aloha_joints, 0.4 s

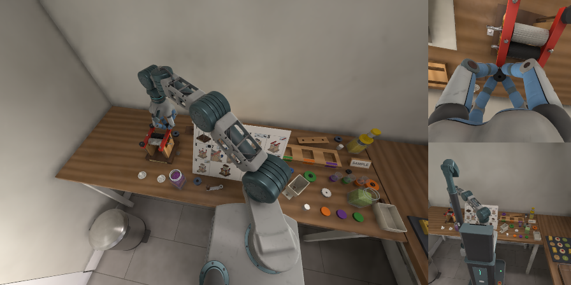R joints -17 -40 54 44 -8 81 9, 485 502 177, -1 2 -100, 55 83 1, 19, tips 0 -18 157, 18 0 157, 0 19 157, -20 0 157. Torso joints 586. Base. Head 10 55. Camera 11 176 767, 56 10 -82, 17 -98 0
[-0.305, -0.702, 0.944, 0.766, -0.140, 1.418, 0.159, 0.12, 0.000, -0.018, 0.157, 0.018, 0.000, 0.157, 0.000, 0.019, 0.157, -0.020, 0.000, 0.157, 0.586, 0.000, 0.000, 0.000, 0.175, 0.961]

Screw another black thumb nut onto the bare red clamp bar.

[-0.286, -0.757, 0.966, 0.754, -0.012, 1.410, 0.069, 0.02, 0.000, -0.009, 0.153, 0.004, -0.001, 0.150, 0.000, 0.004, 0.149, -0.009, -0.001, 0.152, 0.586, 0.000, 0.000, 0.000, 0.176, 0.961]
